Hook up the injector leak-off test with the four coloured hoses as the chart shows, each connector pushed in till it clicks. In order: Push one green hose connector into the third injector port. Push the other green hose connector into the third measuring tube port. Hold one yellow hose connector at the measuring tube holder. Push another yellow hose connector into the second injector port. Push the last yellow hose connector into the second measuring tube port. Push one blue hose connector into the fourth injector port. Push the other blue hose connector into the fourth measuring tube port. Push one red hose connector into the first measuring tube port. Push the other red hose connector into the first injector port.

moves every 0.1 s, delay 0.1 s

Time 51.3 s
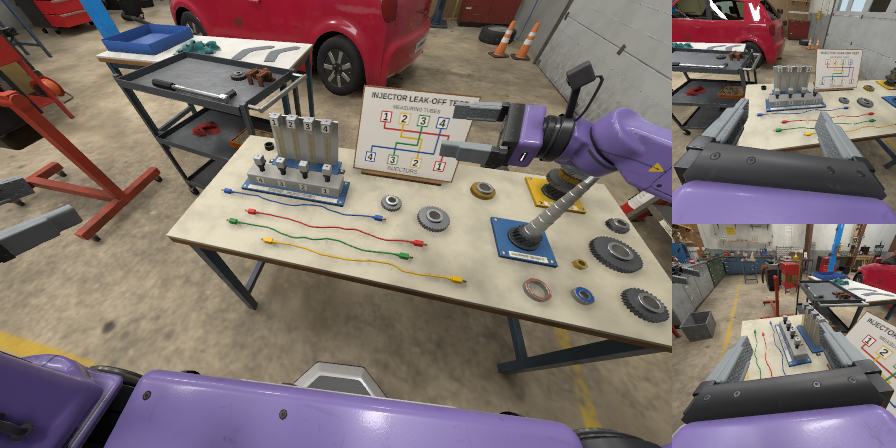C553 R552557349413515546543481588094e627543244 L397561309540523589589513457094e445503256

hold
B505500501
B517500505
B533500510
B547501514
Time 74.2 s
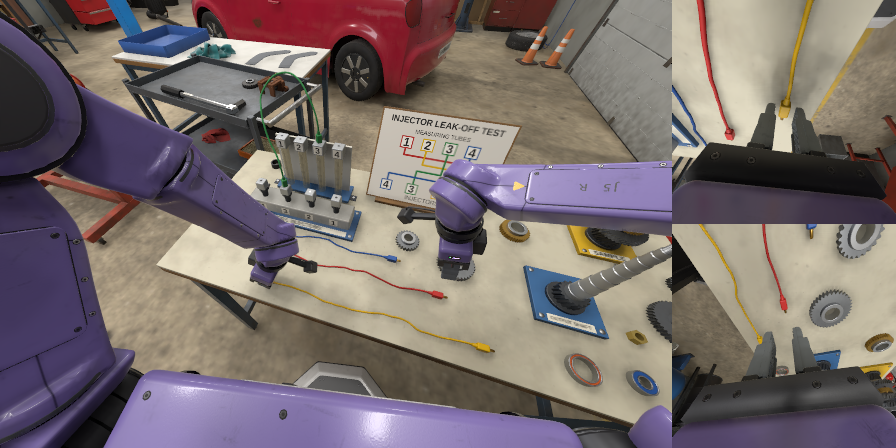C553 R561612305525596491534500594026e608526261 L455643314468594509471499404026e447514284

hold
hold
L500501500
R500500500 L500500500500500500474
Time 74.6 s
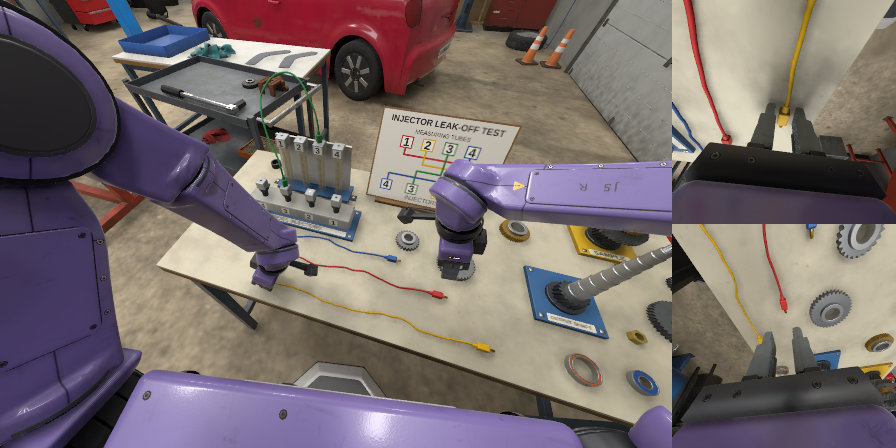C553 R561612305525596491534500594026e608526261 L455645313468594509471500404026e450516285

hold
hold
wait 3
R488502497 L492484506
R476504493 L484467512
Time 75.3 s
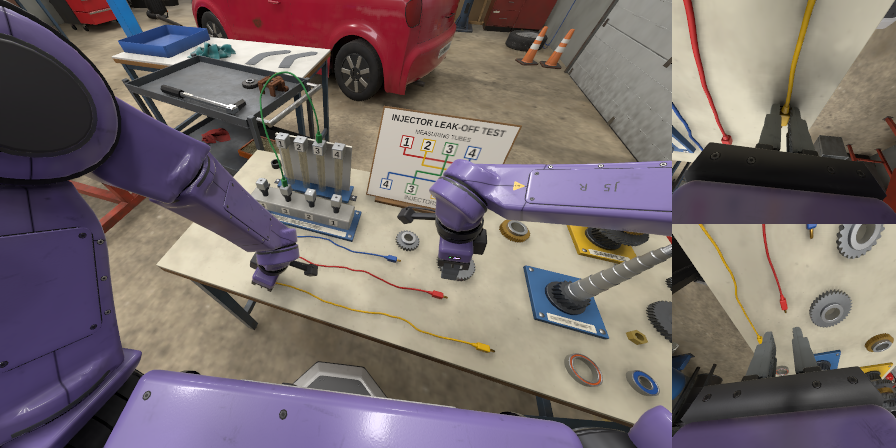C553 R561612305525596491534500594026e608526262 L455645314468594509471499404014e449516285

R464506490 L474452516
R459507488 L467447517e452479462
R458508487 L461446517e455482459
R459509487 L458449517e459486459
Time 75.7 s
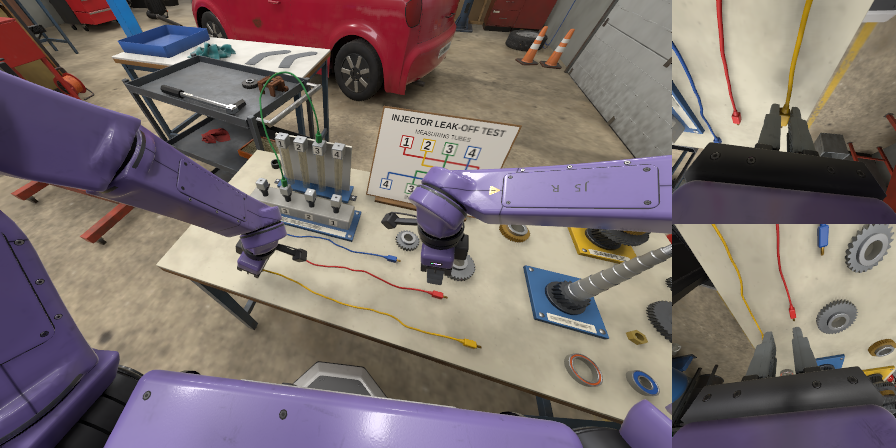C553 R551614302526596491534500594026e601525269 L447631319468594510471500404015e434509274

R465509488 L459459515e466492467
R470509490 L462470513e460501478
R474508492 L465477511e431520490
R474509492 L463480514e401545496
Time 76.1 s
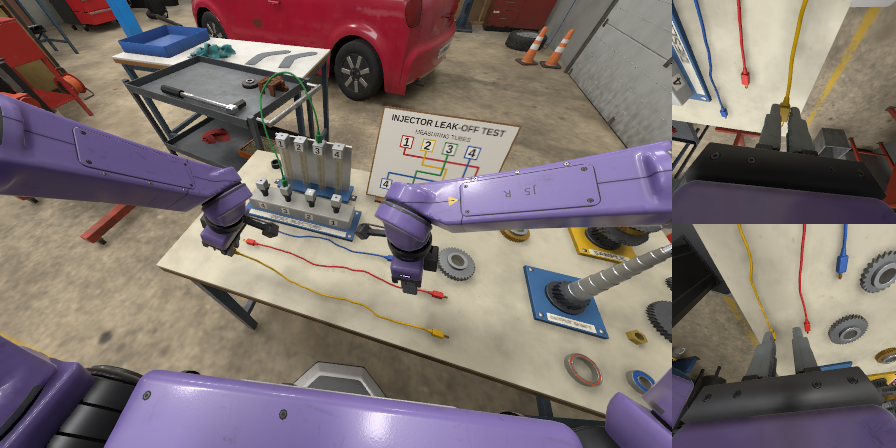C553 R539617298526596491533500594026e593526275 L434618323469594509471500404014e419508265

R470512491 L455482519e385572498
R467516490 L445486523e395588496
R468521490 L441490525e419588494
R475522491 L448495522e448571494
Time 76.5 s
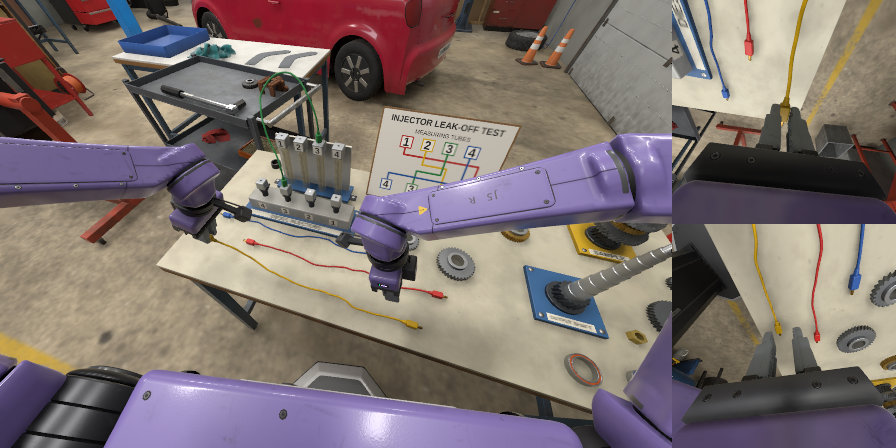C553 R530621295526596491534500594026e585527281 L420612329469595510470500405014e384533263

R485516494 L467497514e473543497
L484498507e489519499
Le497505500
L499500500
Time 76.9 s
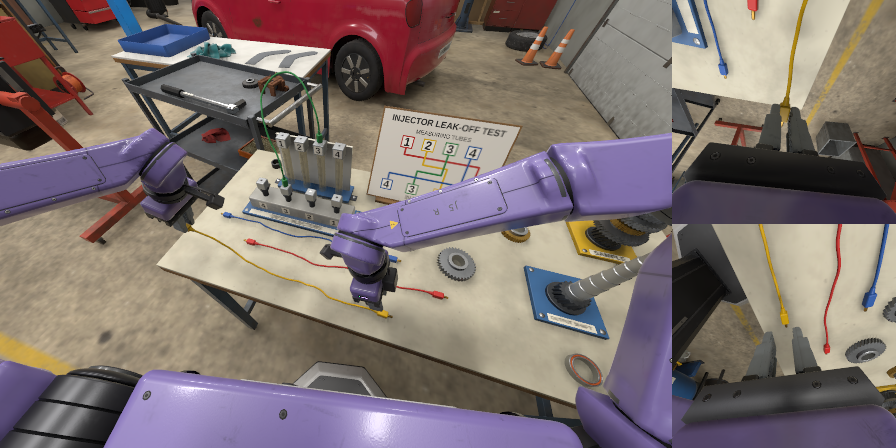C553 R524626293525596491534500594026e581529284 L409611334468594509471500404014e377544262

hold
R500501500
R505511499
R510524498
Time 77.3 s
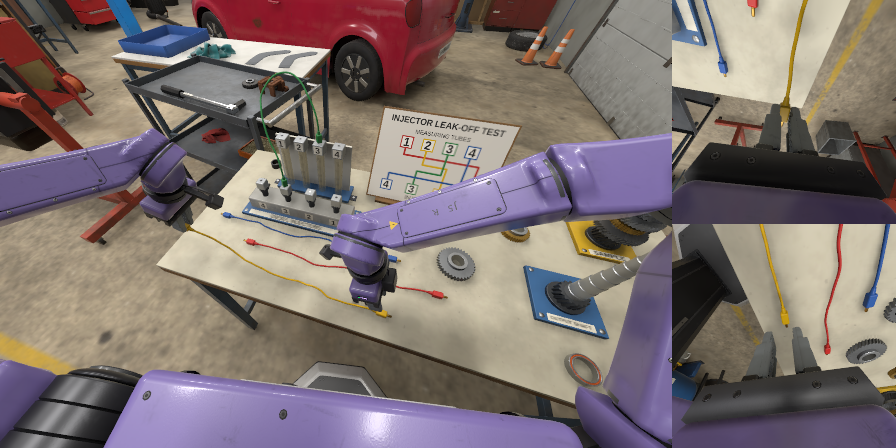C553 R524626293525596491534500594026e581529285 L409611334468594509471499404014e377544262

R512533498
R510535498500501500500
R506533499
R502531499
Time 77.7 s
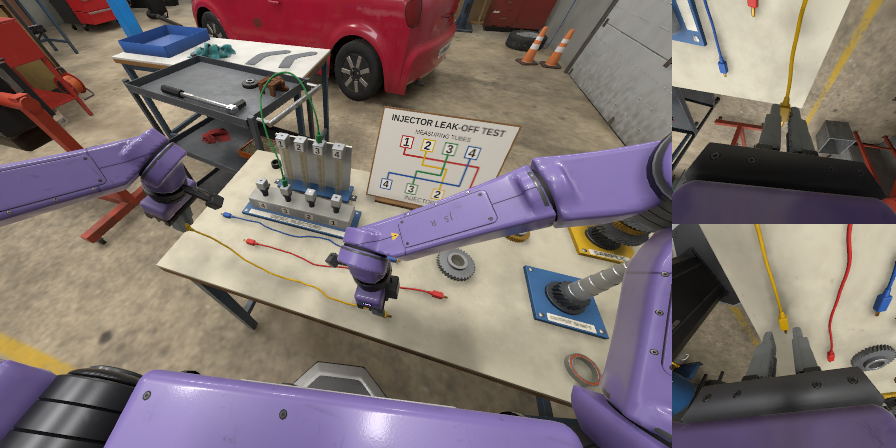C553 R527636293525596491534500594026e580534288 L409611334468594509471500404014e377544262

R501525500
R500520500
R500512500
hold
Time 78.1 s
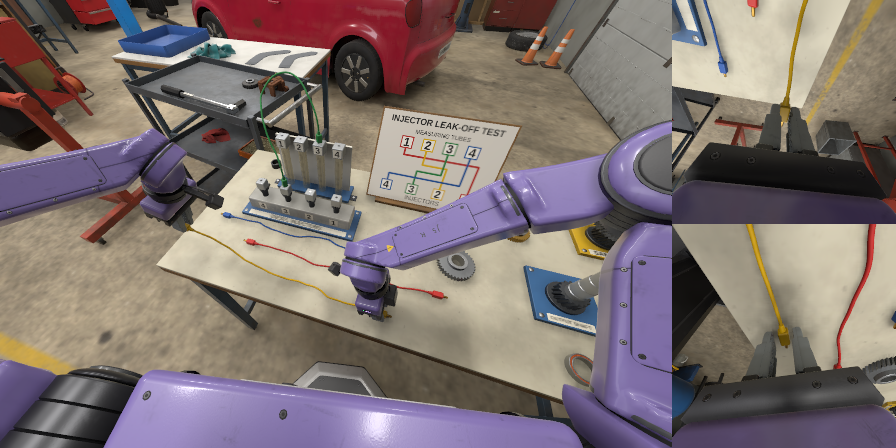C553 R528644293525596491534500594026e578538291 L409611334468594509471500404014e377544262

hold
R500500500500500500474
hold
hold
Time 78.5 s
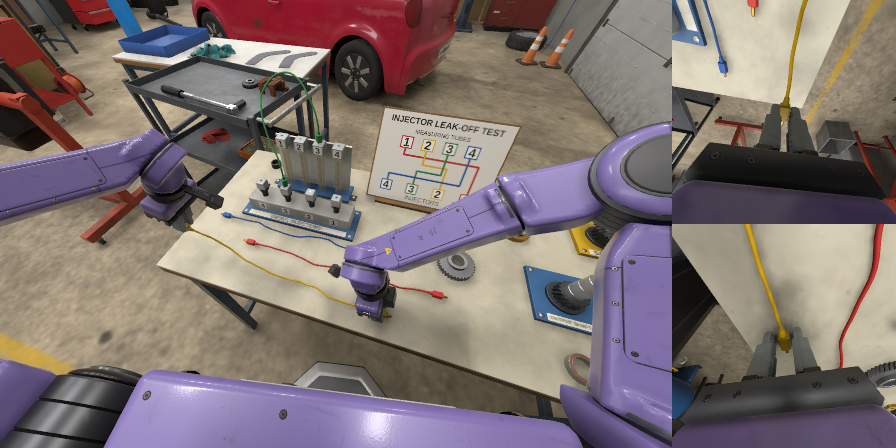C553 R528645293525596491534500594014e578539292 L409611334468594509471500404014e377544263

hold
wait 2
R497484504505503502500 L508492511503498495500e498508505
R493469508511505504500 L515485523506496490500e496515509
R490456512516507507500 L521478532509493484500e495521512
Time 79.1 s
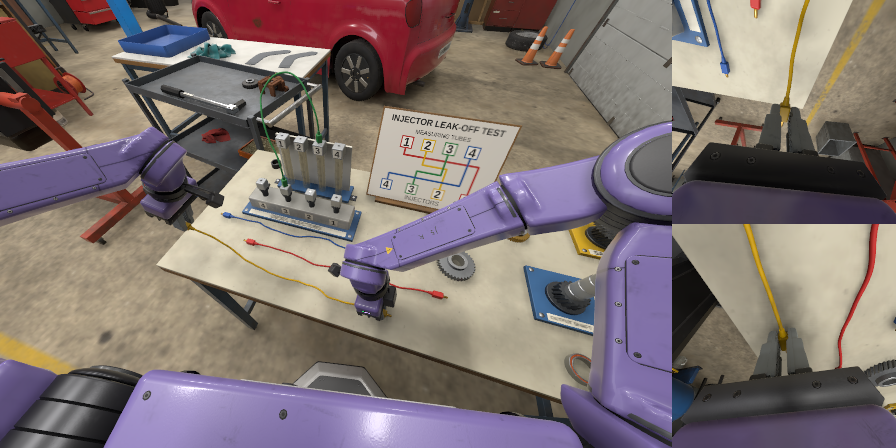C553 R527641294523597495537496593014e580536289 L411609337471595511473503404014e377546264

R488452513518508508500 L522477534510492481500e496521512
R487452515519509509500 L522476535510492480500e498516511
R486453518520509509500 L522476535510492479500
R485455520519509510500 L522476536509492479500
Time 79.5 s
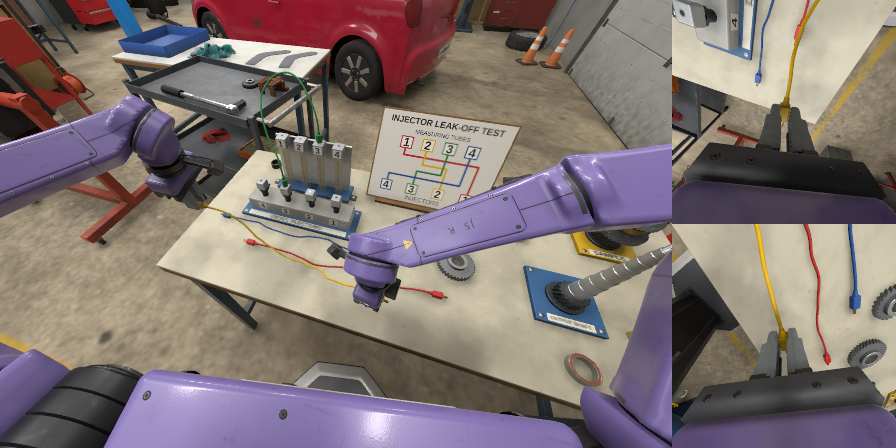C553 R523628298516598511545483588014e584529283 L417602347488598518482516403014e376550267

R484457523519509511500 L522476536509492479500
R483459526519509512500e508485479 L522476535508492478500
R482462528519509513500e505487482 L523476535507492478500
R480466531518509514500 L523475535506492477500
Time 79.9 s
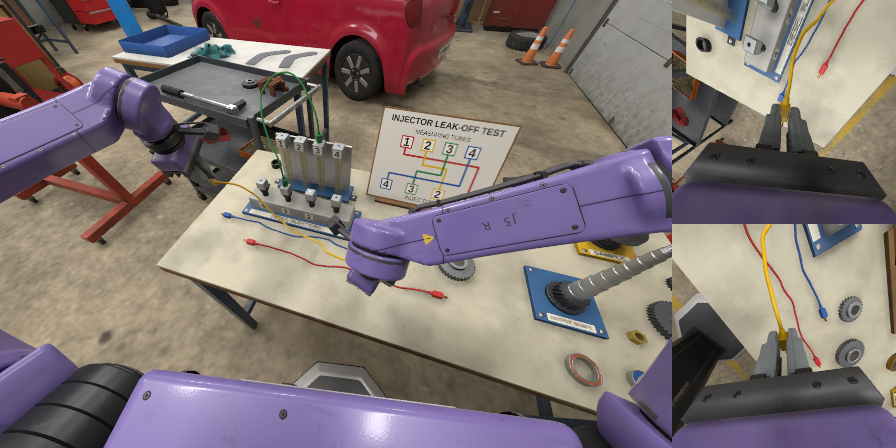C553 R517612307504594533558470576014e588522274 L425594359511596527498528404014e378550271

R479469533518508514500 L522475536506492477500
R478474536517508515500 L522476536506492477500
R478478538517507515500 L522476536505493477500
R477483540517507516500 L523476535504493477500
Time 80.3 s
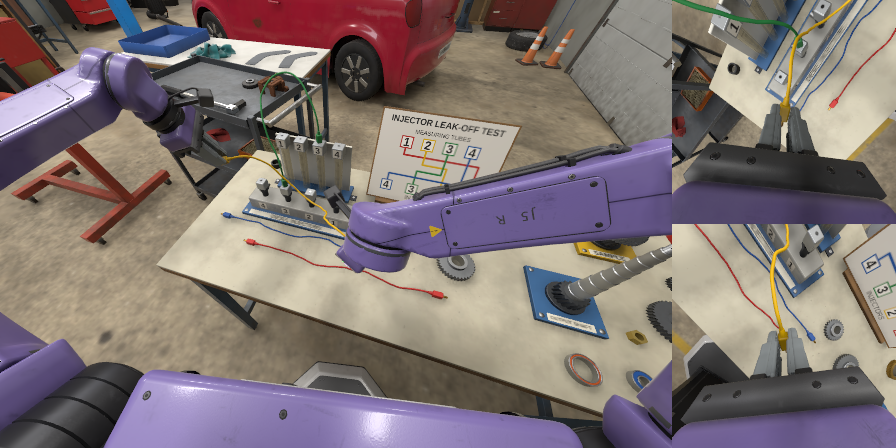C553 R510603318494586551570467564014e588520272 L432586371531588534514531406014e381550276

R477487541517507516500 L524477535503493477500
R477491542516507517500 L525479535503493477500
R477493543516506518500 L527483535502494476500
R477495543516505518500 L529487535502495476500
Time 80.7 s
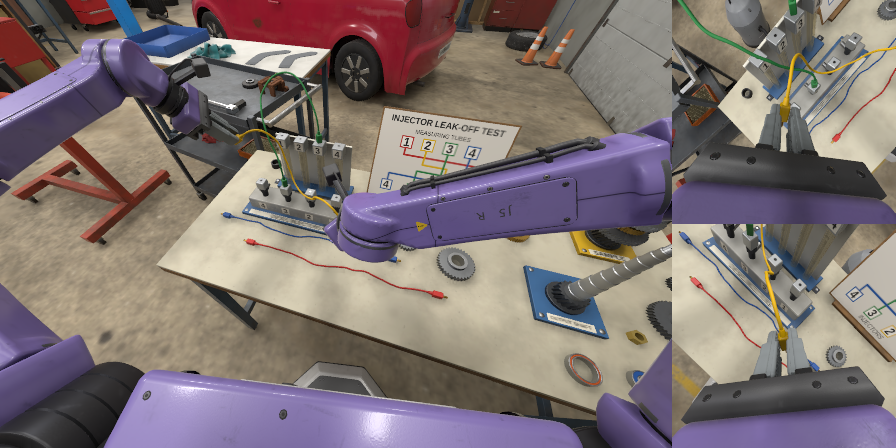C553 R503599332484573567580471552014e585522276 L440579382550577539528528408014e384550283

R477497543516505518500 L531492534501495476500
R477499543515504519500 L534497532501495476500
R477501543515503519500 L535502530500496476500
R478505543515503520500 L537508527499496475500
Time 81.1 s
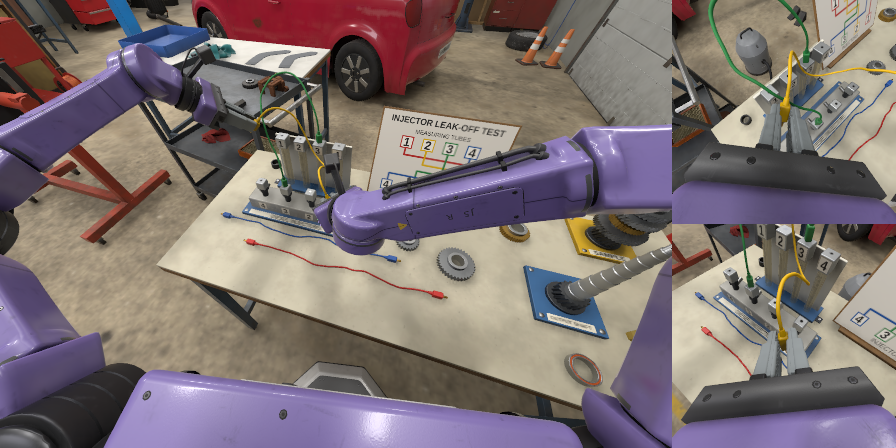C553 R495598346474556579588480543014e581528283 L451578393566562542539519410014e389554290

R479509543514502520500 L538512525499497476500
R479515545514502520500 L540517524499497476500
R479520547513501519500 L542520524499498477500
R480525547511501515500 L543522523499499481500
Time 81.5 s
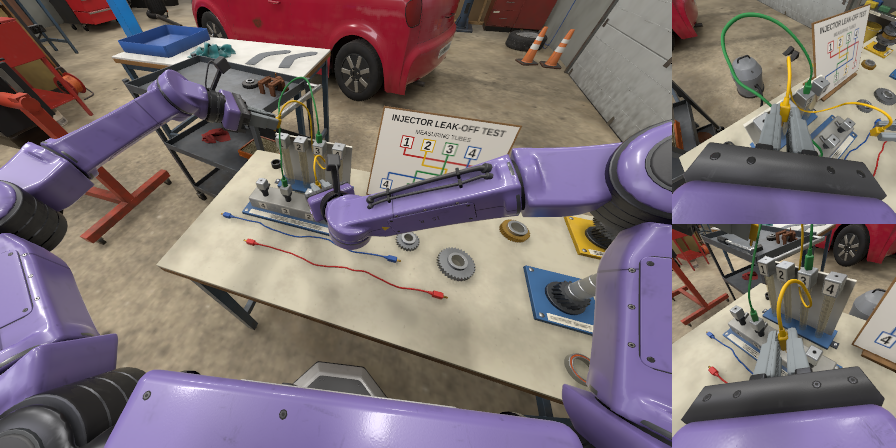C553 R489601359467539586592492539014e579537291 L462582400578546543545508411014e392559295

R482527543508500511500 L541521521499499487500
R488521530 L529515515499499492500e519520517
Re492514506 L516508508
L506502502
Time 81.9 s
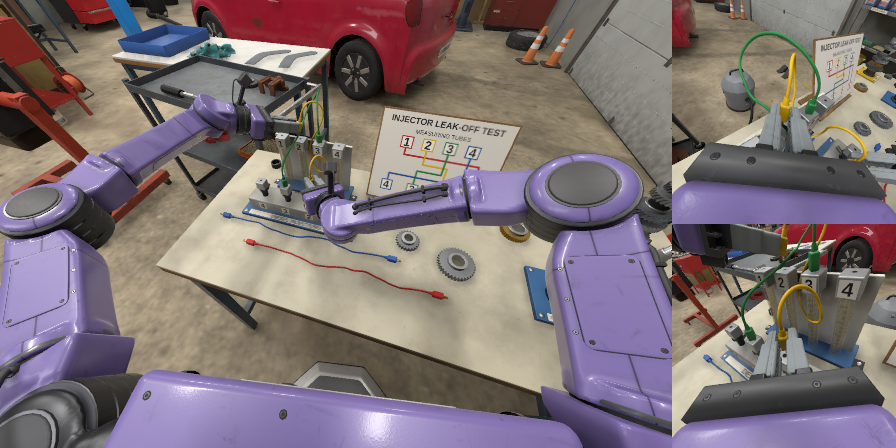C553 R483609372463527589592500538014e573553298 L474588406583534543546499411014e400569303

hold
hold
hold
hold
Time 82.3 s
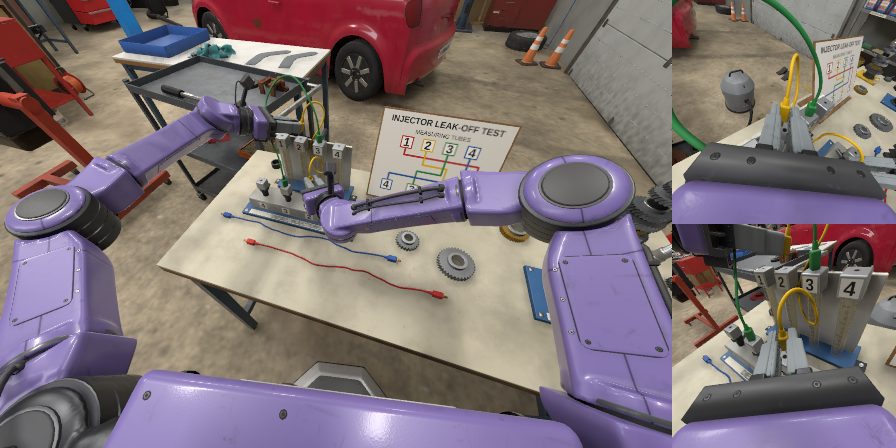C553 R483609372463527589592500538014e572553299 L475588406583534544547499412014e400569303

hold
hold
hold
hold
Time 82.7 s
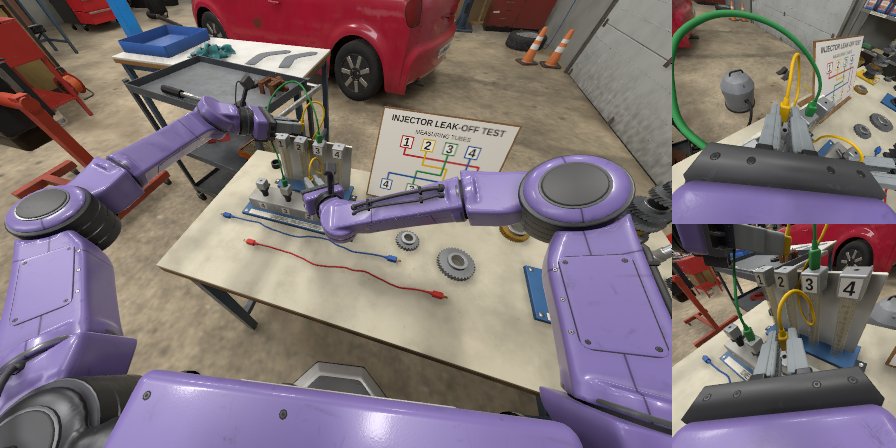C553 R483609372463527589592500538014e572553299 L475588406583534544547499411014e400569303

hold
hold
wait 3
R499500499 L500501498502500498500
R499500498 L500502496503500495500
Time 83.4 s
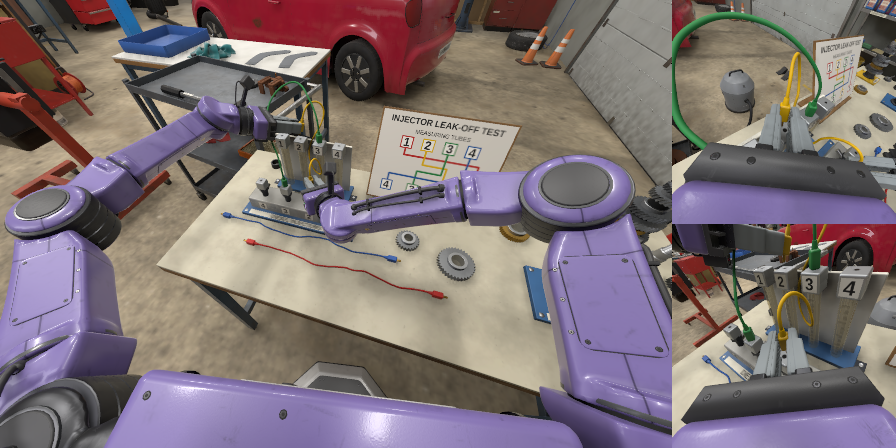C553 R483609372463527589592500538014e572553299 L475588406584533544547500411014e400569303

R498500497e500500500 L499503495504500493500e491519495
R498500497 L498501495505501491500e492522495
R498500497500500501500 L498502495505501491500e492523493
R498501498 L499502495505500491500e493523494
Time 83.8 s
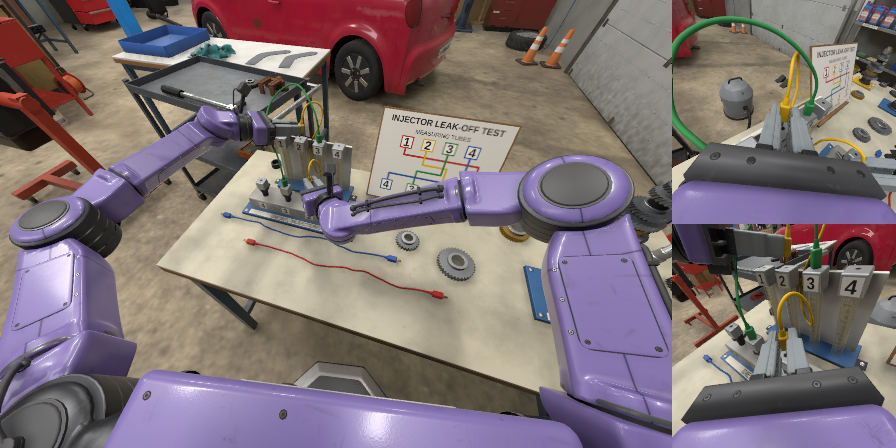C553 R483609371463527589592500538014e572553299 L474589405586524545546500411014e397575301

R499503498 L499504496e495517496
R499506499 L500506497e498515498
R500508499 L500508499
R500509500 L500510500
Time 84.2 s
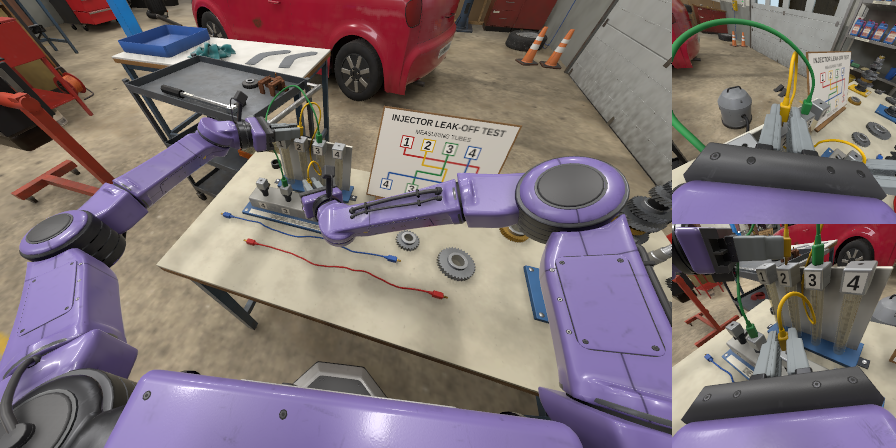C553 R482611371463527589592501538014e572554299 L474591404587518546546500411014e396581300

R500508500
hold
hold
hold
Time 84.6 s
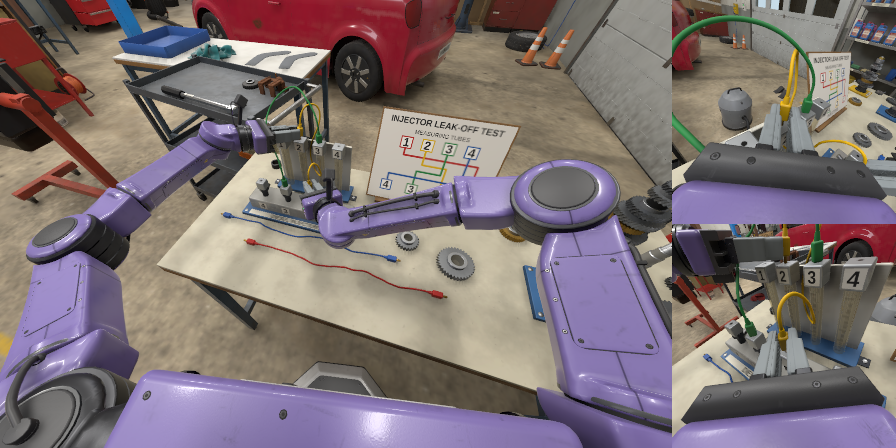C552 R482612371463526589592501538014e571555300 L474591404587517546547501412014e396582301

hold
R500507501 L500511500
R500512501 L500515500
R500516501 L500519501
R500519501 L501522501
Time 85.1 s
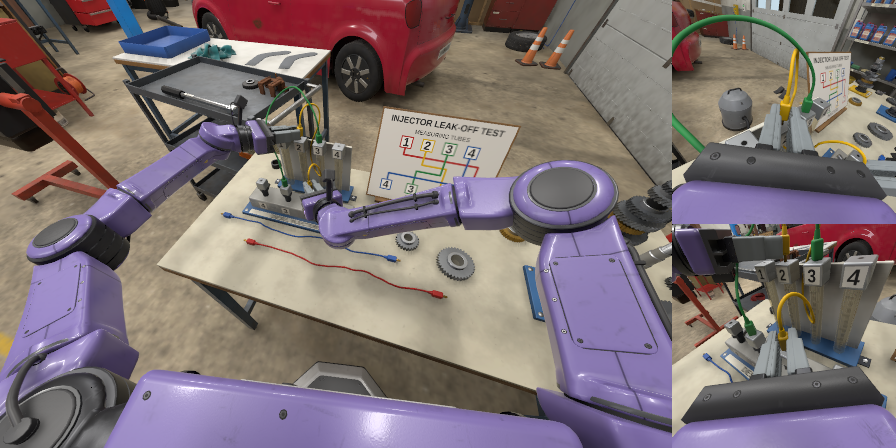C552 R482612372463525589592501538014e571556301 L473592404587516547547501412014e396583301

R499519501 L501522501
hold
hold
hold
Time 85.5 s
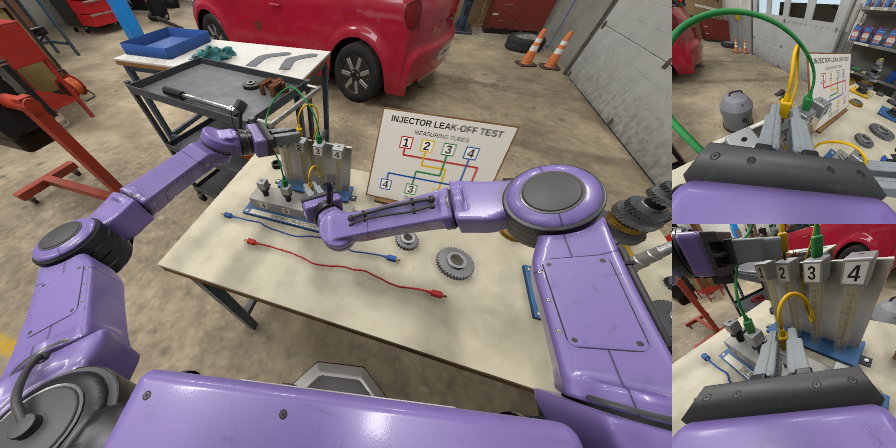C552 R482614372463524590593500538014e571558302 L473593405587514547547502412014e396584301

R499515501 L502520502
R499516501
L503521502
R499517501 L503521503
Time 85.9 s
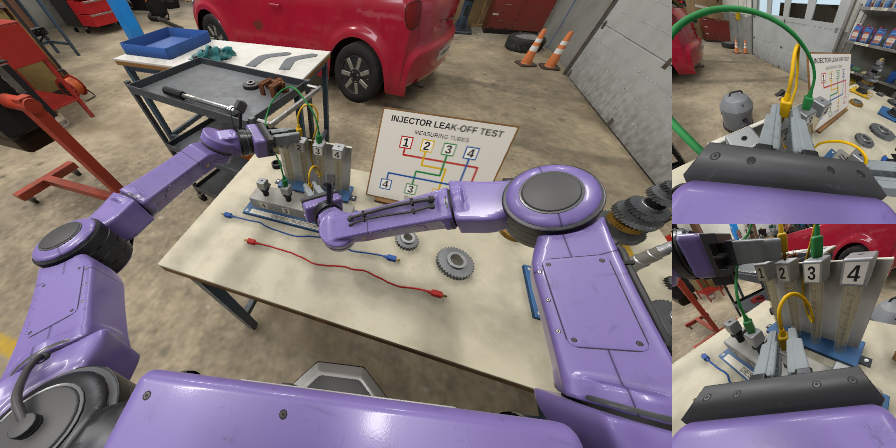C552 R482614372463523590593500538014e571558302 L473593405587514547547502412014e396585301

hold
hold
hold
R499519502 L503522503
R499520502 L503523503
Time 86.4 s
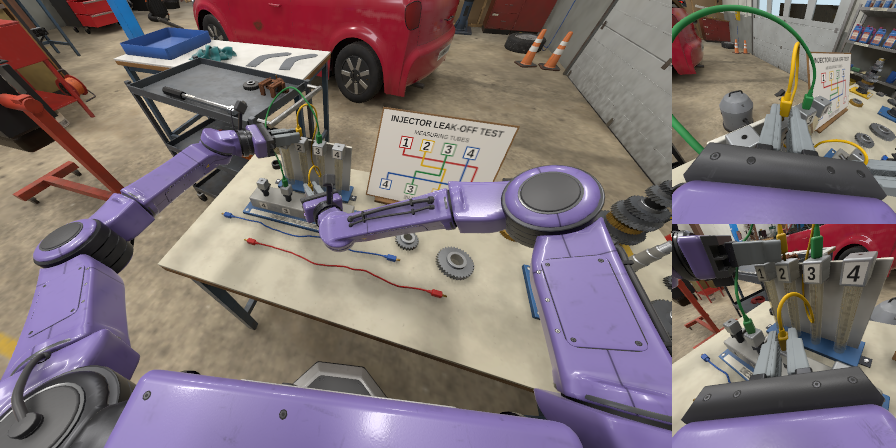C552 R482614373463523590593500538014e571558303 L473593405587514547547502412014e396585302

R499522502 L503524503
R499523502 L504525503
hold
hold
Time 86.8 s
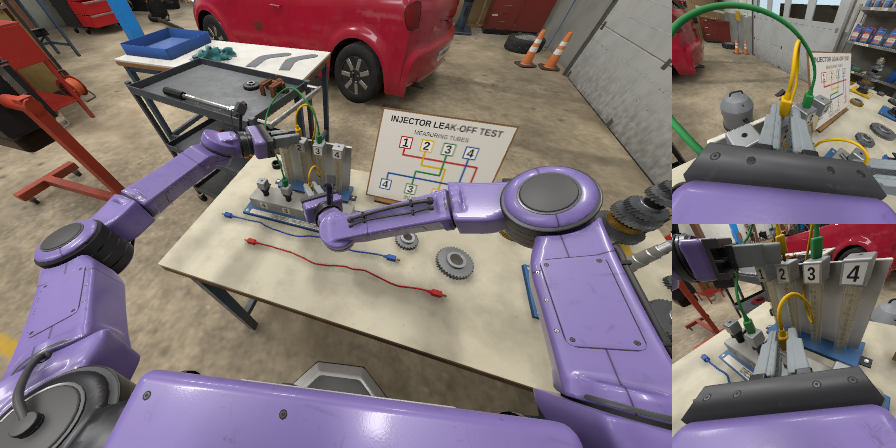C552 R482614373463522590593500538014e571559303 L473594405587513547548502412014e396585302

hold
R499517502 L505517504
R499510502494499498500 L505510504
R499505502 L505505504
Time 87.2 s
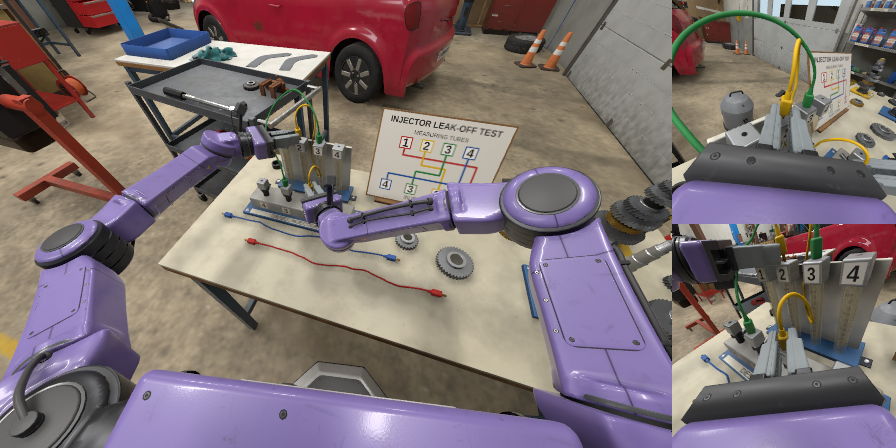C552 R482614373463522590593500538014e571558303 L473594405587514548548502412014e396585302

R499501501 L505501503
R499500501 L504500503
hold
hold
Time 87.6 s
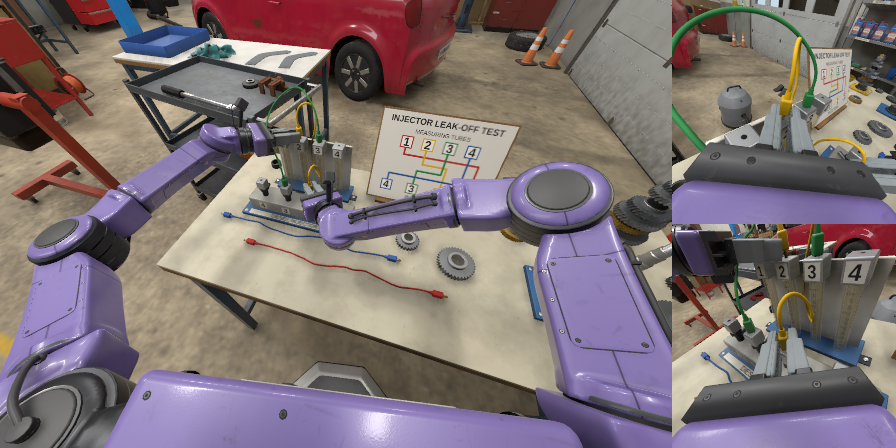C553 R482613371463526589592501538014e571556300 L474593404587518546546500411014e396582300

hold
hold
R500500500500500500512 L500500500500500500512
hold
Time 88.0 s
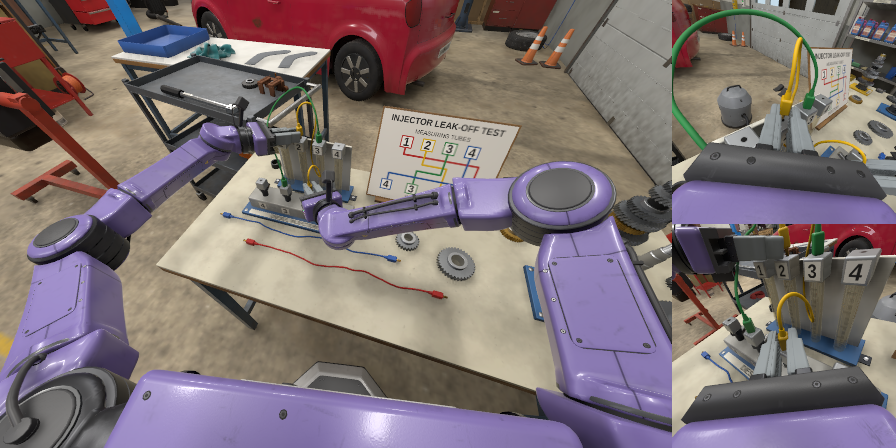C553 R482613371463527589592501538014e571556300 L474593404587518546546500411016e396582300

hold
hold
hold
hold
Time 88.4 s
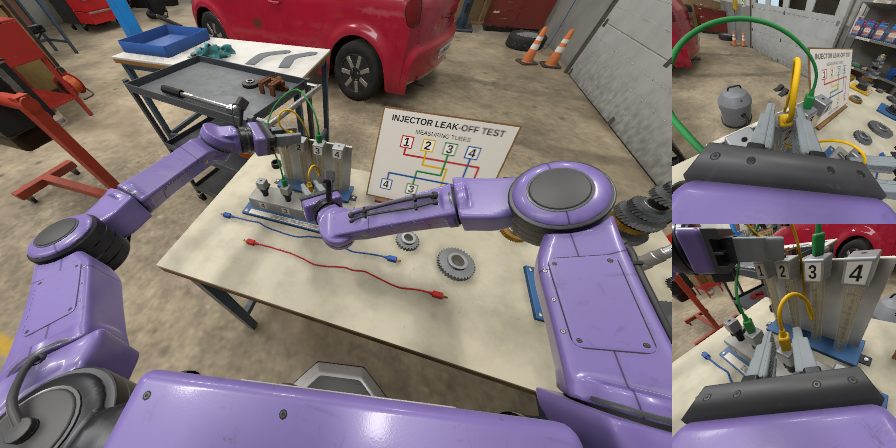C553 R482613371463527589592501538026e571556300 L474593404587518546546500411026e396582300

hold
hold
hold
L499499500498496500500
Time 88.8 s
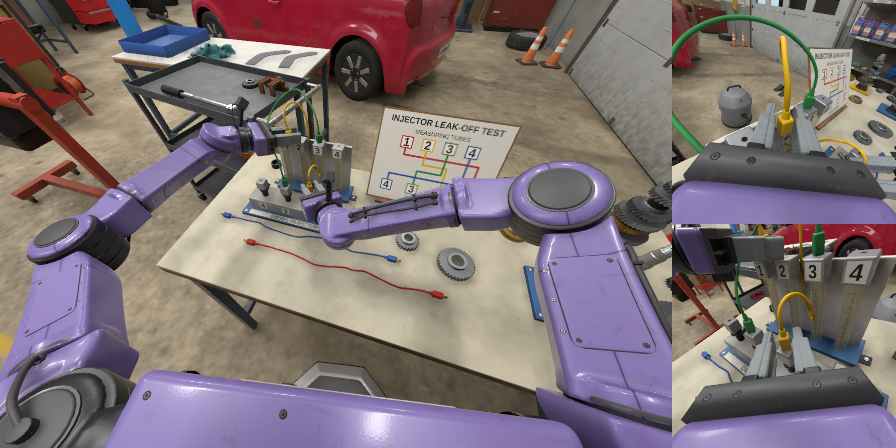C553 R482613371463527589592501538026e571556300 L474593404587518546546500411026e396582300

L497497500495492501500
L495494499493488501500
L494492499493487501500
L495493499493487501500
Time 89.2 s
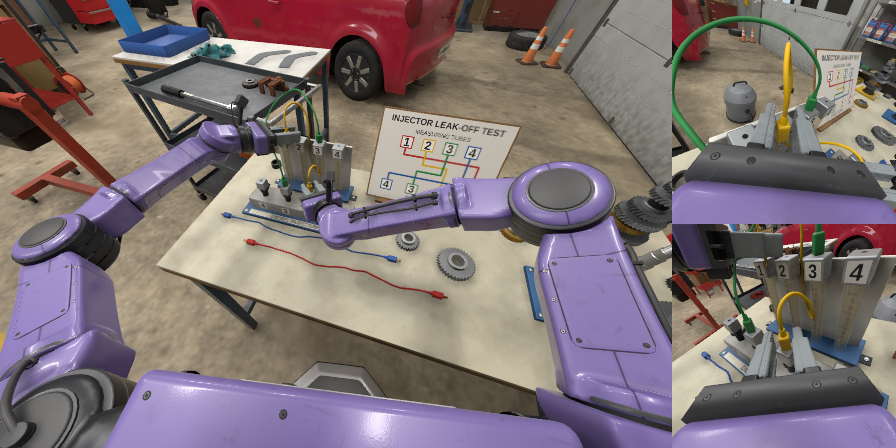C553 R482613371463527589592501538026e571556300 L473592404582522553556495417026e393579298

L495495499493487501500
L495497499493486501500
L495498498493486501500
L495498497494487501500
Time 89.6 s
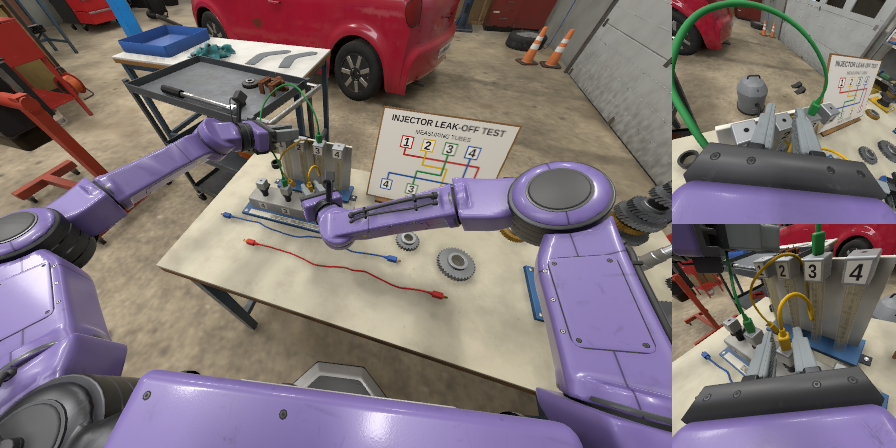C553 R482614371463527589592501538026e571556300 L471591403572527563568490427026e390571295

L495498497495488500500
L497499498496492500500
L498500499
hold
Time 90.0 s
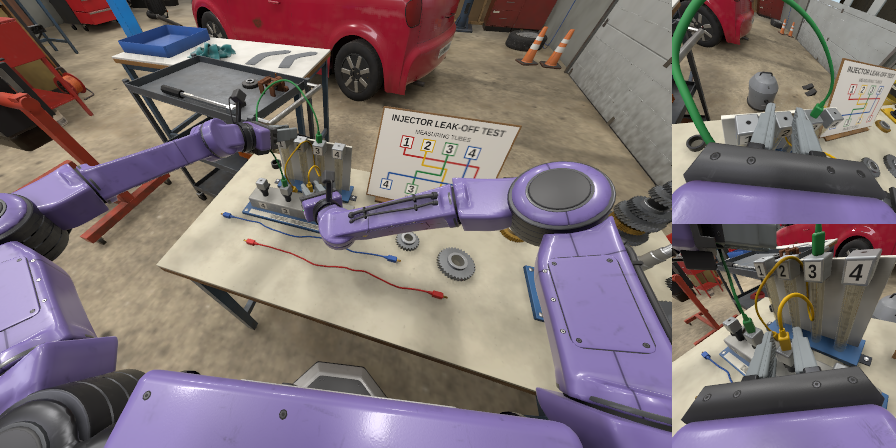C553 R482613371463527589592501538026e571556300 L470590403565531569575486435026e390563294

hold
hold
hold
hold
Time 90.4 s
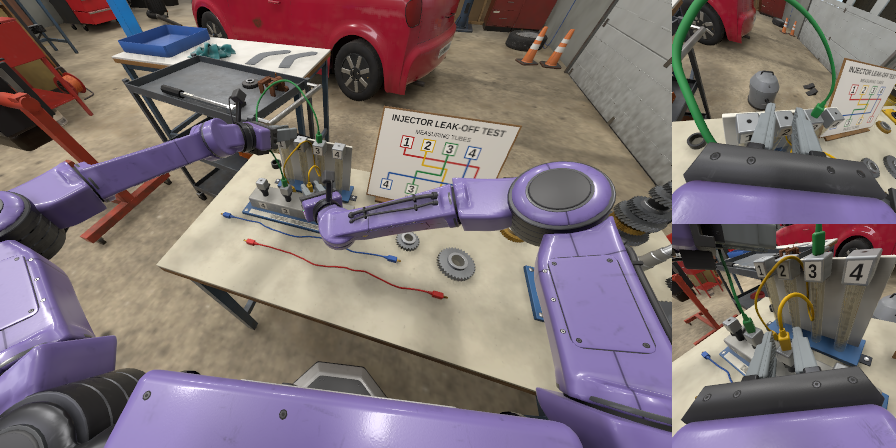C553 R482613371463527589592501538026e571556300 L470590403565531569575486435026e390563294

hold
hold
hold
hold
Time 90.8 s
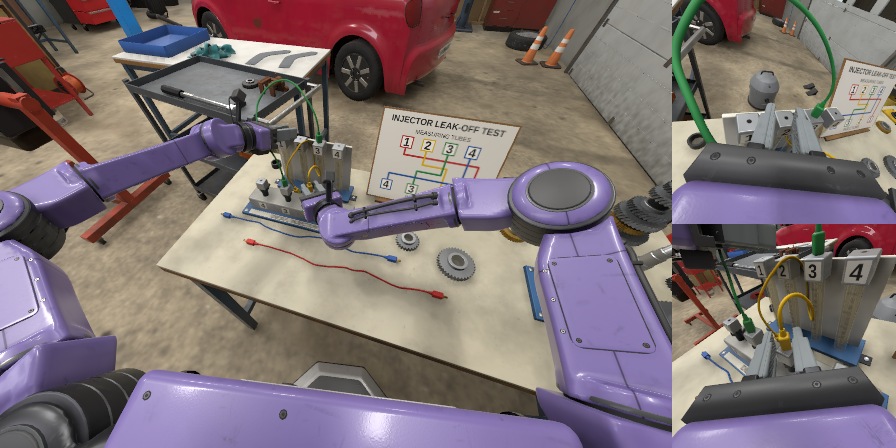C553 R482614371463527589592501538026e571556300 L470590403565531569575486435026e390563294

hold
hold
hold
hold
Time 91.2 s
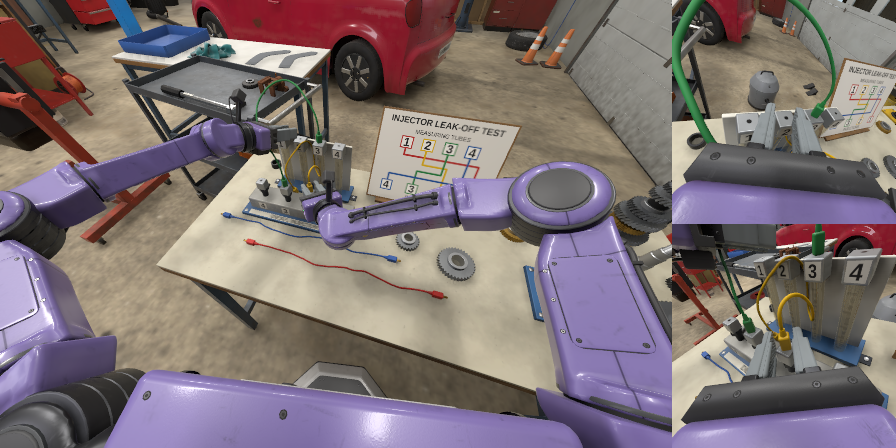C553 R482614371463527589592501538026e571556300 L470590403565531569575486435026e390563294

hold
hold
hold
hold
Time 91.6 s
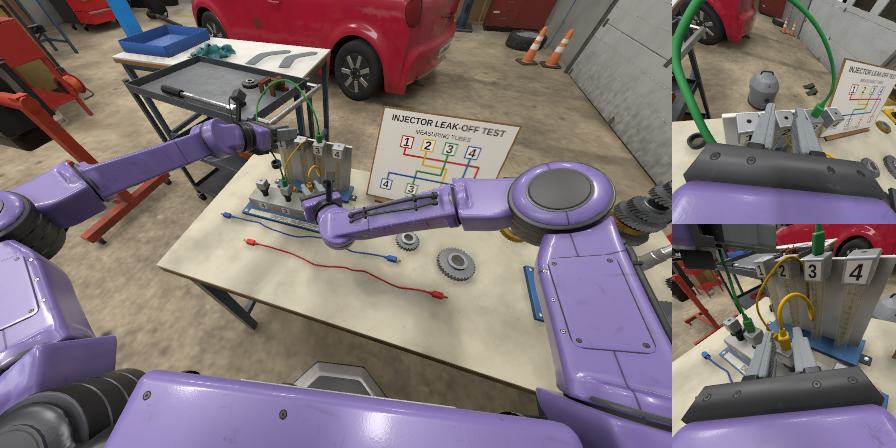C553 R482614371463527589592501538026e571556300 L470590403565531569575486435026e390563294

hold
hold
hold
hold
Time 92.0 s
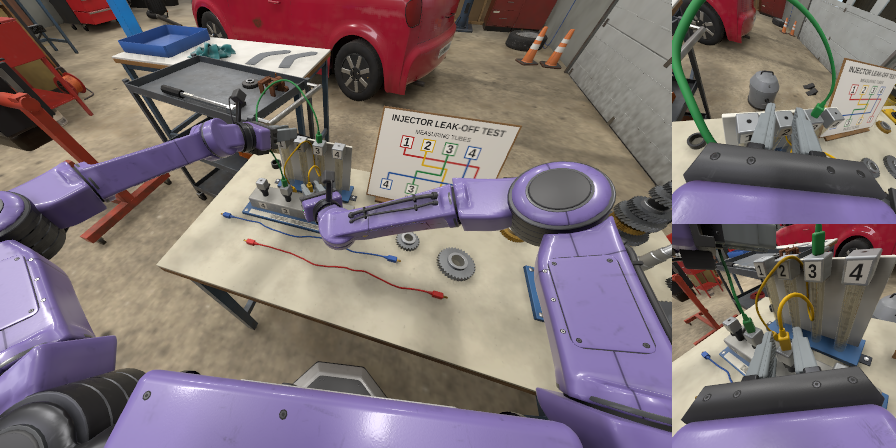C553 R482614371463527589592501538026e571556300 L470590403565531569575486435026e390563294

hold
hold
L499499498
L490495489500503502500
L480490479500507503500
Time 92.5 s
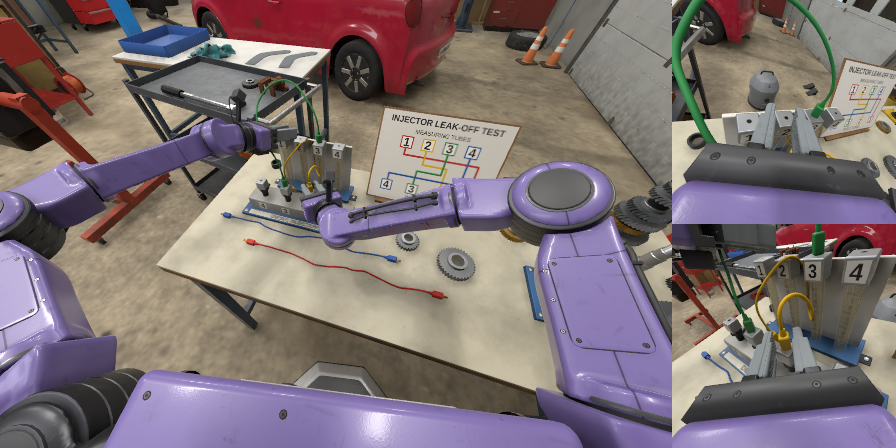C553 R482614371463527589592501538026e571556300 L469590402565531569575486435026e389563293

L472487471500512506500
L468487468501517507500
L467488468501520507500
L467489469501521507500
